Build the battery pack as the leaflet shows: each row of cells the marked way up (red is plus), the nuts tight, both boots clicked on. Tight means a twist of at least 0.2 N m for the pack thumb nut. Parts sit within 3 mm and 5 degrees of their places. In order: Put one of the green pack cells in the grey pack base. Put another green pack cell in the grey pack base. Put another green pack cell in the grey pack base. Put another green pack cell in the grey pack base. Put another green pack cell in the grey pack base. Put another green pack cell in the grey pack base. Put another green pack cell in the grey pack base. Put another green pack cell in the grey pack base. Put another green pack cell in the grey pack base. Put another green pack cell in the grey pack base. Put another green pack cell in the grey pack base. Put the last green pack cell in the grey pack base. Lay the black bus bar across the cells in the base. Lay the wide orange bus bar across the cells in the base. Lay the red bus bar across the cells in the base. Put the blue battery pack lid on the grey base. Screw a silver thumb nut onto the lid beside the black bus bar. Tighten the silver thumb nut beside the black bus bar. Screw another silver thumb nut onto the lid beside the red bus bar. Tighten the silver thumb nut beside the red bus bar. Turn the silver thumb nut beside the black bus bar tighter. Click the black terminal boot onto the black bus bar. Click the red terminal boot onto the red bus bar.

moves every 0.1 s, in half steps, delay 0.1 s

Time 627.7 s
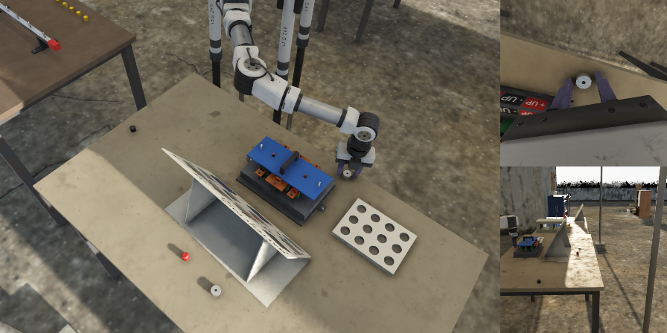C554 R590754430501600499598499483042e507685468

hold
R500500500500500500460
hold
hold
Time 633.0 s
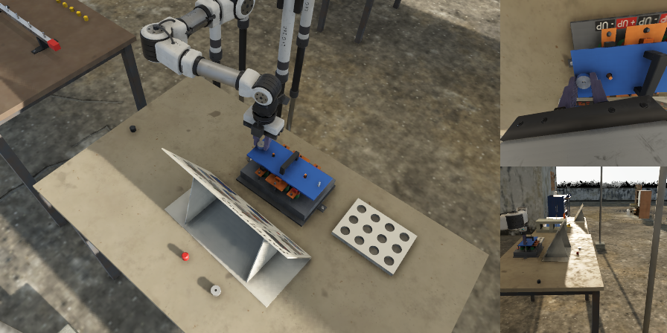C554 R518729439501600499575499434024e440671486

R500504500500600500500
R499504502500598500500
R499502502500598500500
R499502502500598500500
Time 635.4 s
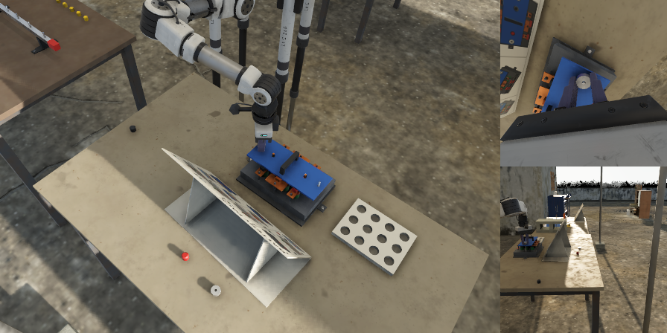C554 R518730439500600499514500599024e444653488

hold
hold
R500500500500500500500
hold
hold
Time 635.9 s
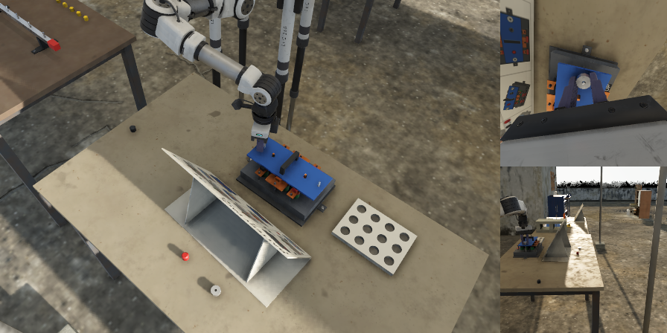C554 R518730439500600500523500597024e444652488

hold
hold
R500500500500500500514
R500500500500500500511
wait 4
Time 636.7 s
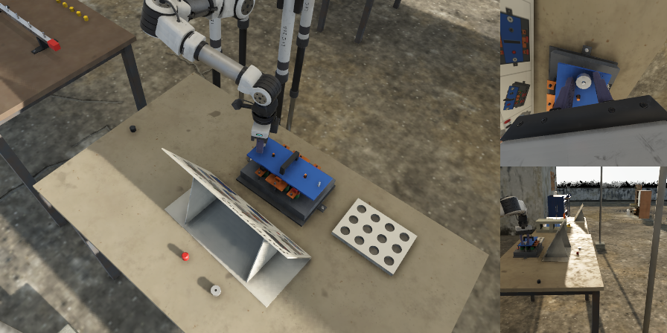C554 R518730439500600500522500597035e444652488

R500502500500474500500
R502502501500430500500
R502502501500396500500
R500500500500382500500
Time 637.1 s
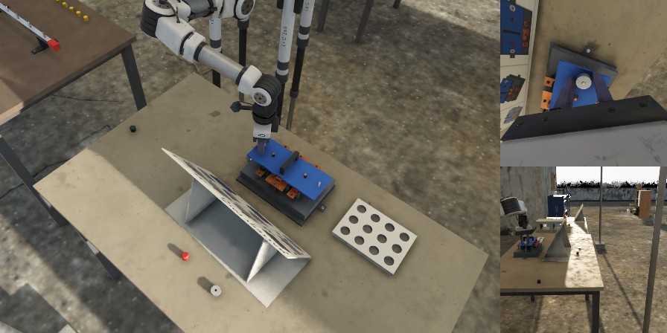C554 R518730439500600500502500600035e443654488

R500500500500380500500
R500500500500382500500
R500500500500382500500
R500502500500382500500
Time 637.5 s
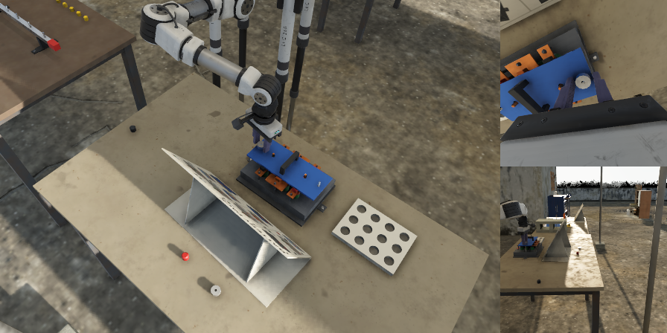C554 R518730439501600500428501569035e442658488

R500502500500382500500
R500500500500382500500
R500498500500382500500
R500500500500382500500
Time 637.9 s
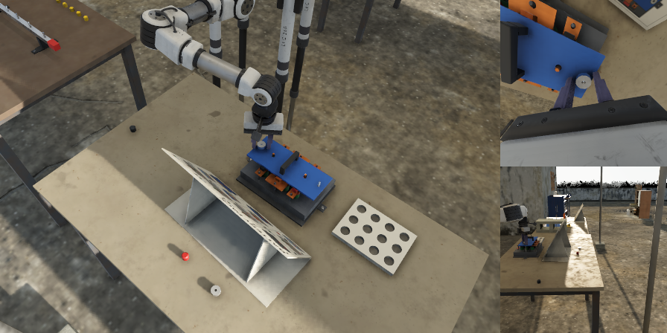C554 R518730439501600500401500484035e441663487

R501500498500380500500e497522498
R501500498500380500500
R500500500500382500500
R500500500500382500500
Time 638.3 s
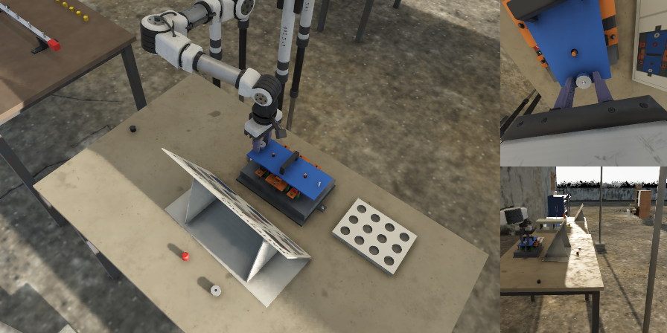C554 R518730439500600500437500422035e441666487

R500500500500382500500
R500500500500382500500
R502500501500382500500
R500500500500382500500
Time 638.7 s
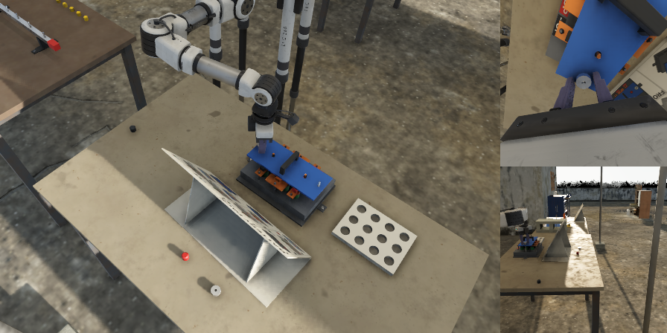C554 R518730439500600500524499403035e440669487

R500500500500382500500
R500500500500382500500
R500500500500380500500
R500500500500380500500
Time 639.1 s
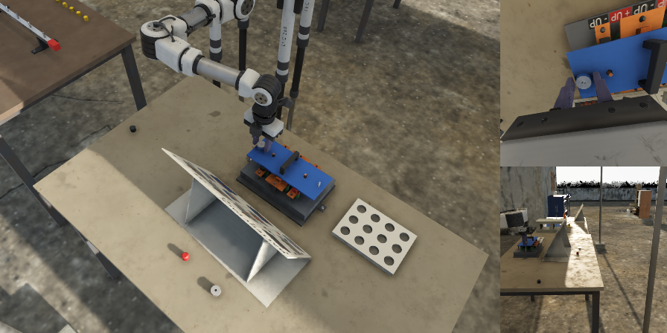C554 R518730439501600499588499452035e440671487

R500500500500382500500e502518497
R500500500500382500500
R500500500500382500465
R500500500500382500500
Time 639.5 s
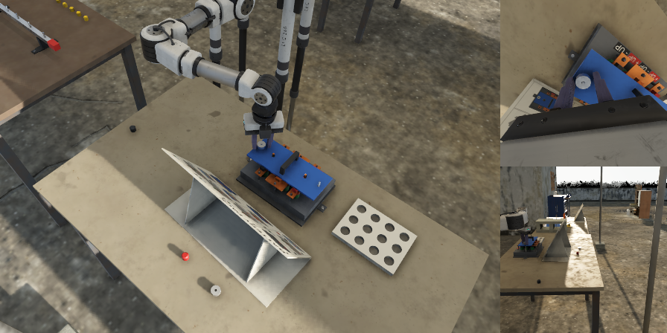C554 R518730439501600500595499532035e440673486

R500500500500406500500
R500500500499450502500
hold
hold
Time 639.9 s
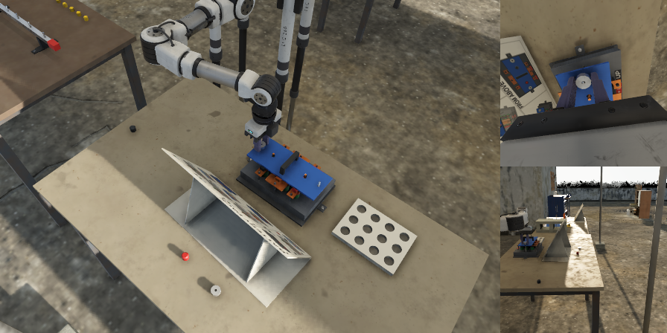C554 R518730439501600499565500576026e440674486

R502500501500500500500
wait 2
R502500501500546500500
R502500501500592500500
R502500501500618500500
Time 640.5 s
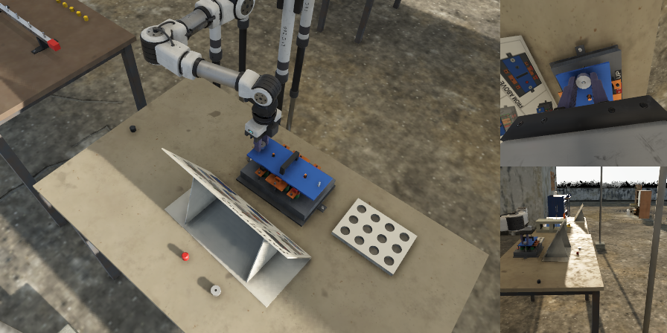C554 R518730439501600500572500569026e440674486

R502500501500618500500
R502500501500618500500
R502500501500620500500
R502500501500620500500e500498500
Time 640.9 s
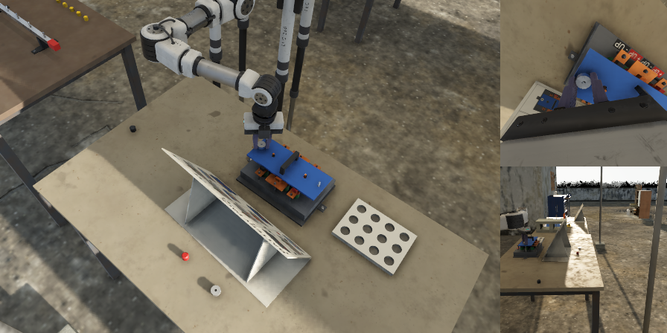C554 R518730439500600499599499485026e440671486

R502500501500620500500
R502500501500618500500
R502500501500618500500
R502500501500620500500
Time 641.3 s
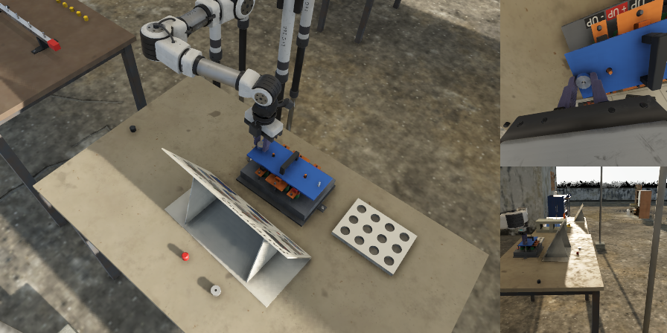C554 R518730439500600499556499417026e440670486

R502500501500620500500
R502500501500620500500
R502500501500618500500
R502500501500618500500
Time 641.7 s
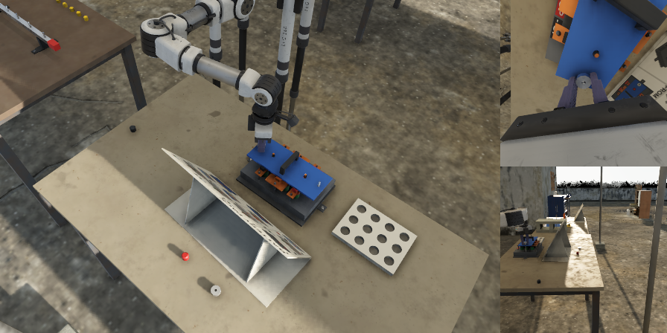C554 R518730439500600499476500403026e441667487

R502500501500620500500
R500500500500620500500
R500500500500620500500
R500500500500620500500
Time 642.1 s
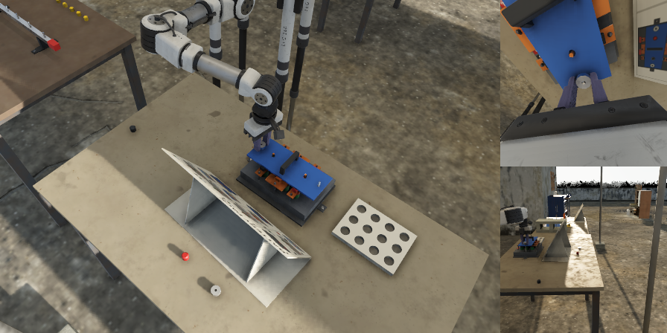C554 R518730439500600500418500443026e441664487

R502500501500618500500e501486503
R502500501500618500500
R500500500500618500500
R500500500500618500500
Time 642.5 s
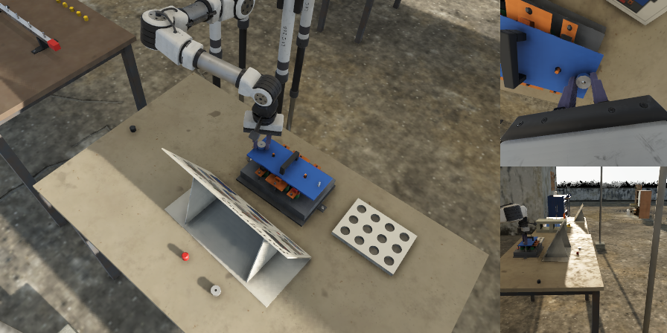C554 R518730439500600500403500522026e442661487

R500500500500620500500
R500500500500620500500
R500500500500618500514e503484502
R500500500500618500509
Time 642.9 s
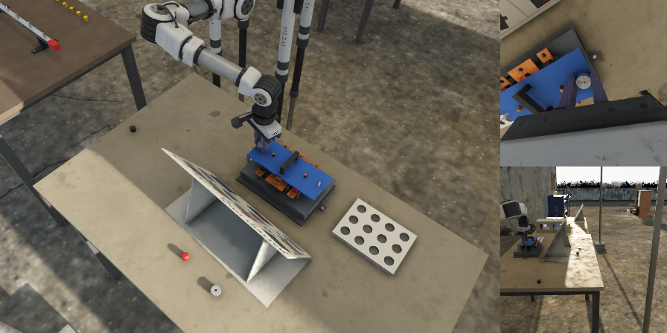C554 R518730439501600500460500592026e443656488

R500500500500612500500
R500500500500578500500
R500500500500536500500
R499500502500498500500
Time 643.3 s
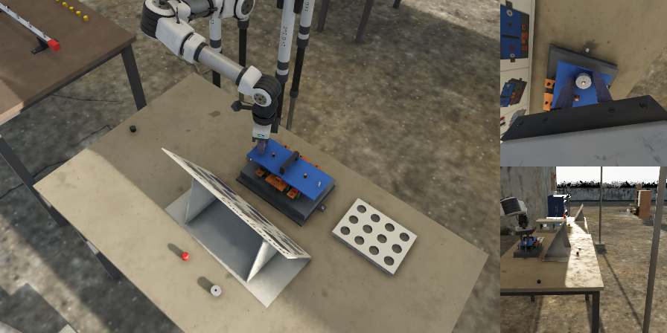C554 R518730439501600500523500597035e444653488

R500500500500474500500
R500500500500438500500
R500500500500404500500
R500500500500386500500
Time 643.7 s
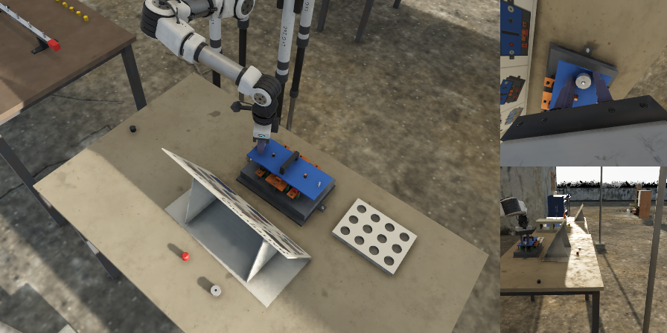C554 R518730439501600500505500600035e443654488

R500500500500382500500
R500500500500382500500
R500500500498382499500
R500500500498382499500
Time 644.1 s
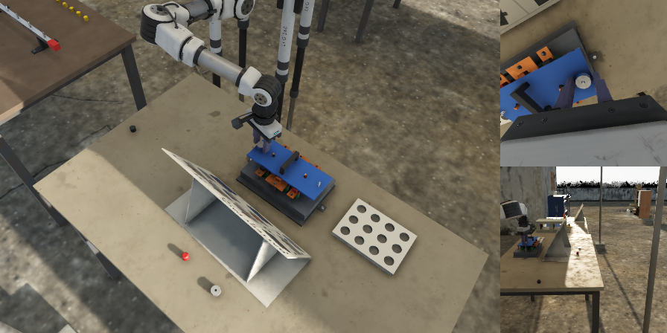C554 R518730439500600500431500572035e442658487

R500500500500382500500e494524498
R500500500500382500500
R500500500500382500500
R500500500500382500500
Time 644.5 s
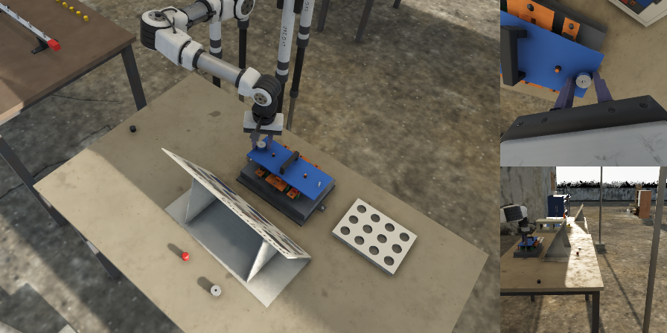C554 R518730439501600500400501499035e441663487

R502500501500382500500
R501500498500382500500
R500500500500382500500
R500500500500382500500
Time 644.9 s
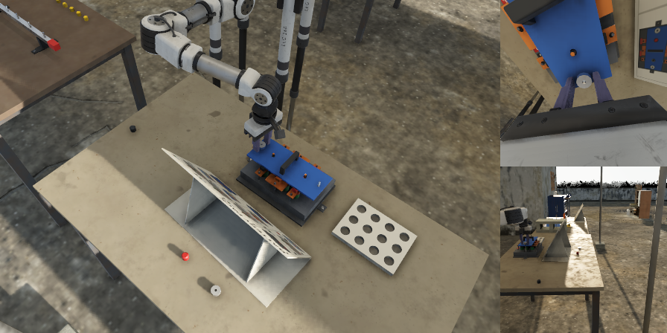C554 R518730439501600500441500419035e441666487

R500500500500382500500
R500500500500382500500
R500500500500382500500
R500500500500382500500
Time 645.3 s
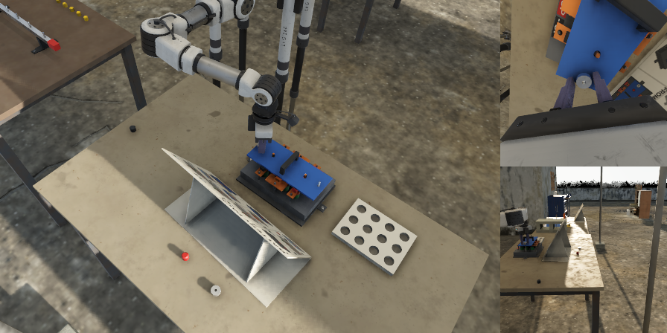C554 R518730439500600500509500400035e441668487

R500500500500384500500
R500500500500384500500e498518499
R500500500500382500500
R500502500500382500500
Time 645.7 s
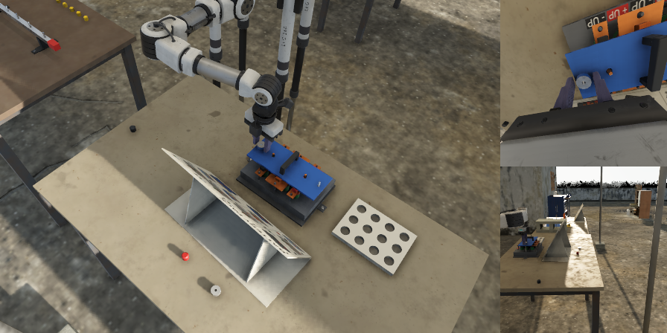C554 R518730439500600499579499438035e440670486

R500500500500382500500
R500500500500382500500
R500500500500382500465
R500500500500382500500
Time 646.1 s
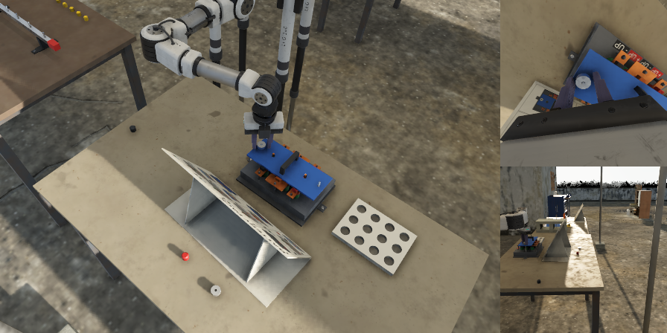C554 R518730439501600499596499526035e440673486

R500500500500390500500
R500500500500428500500
R500500500500470500500
hold
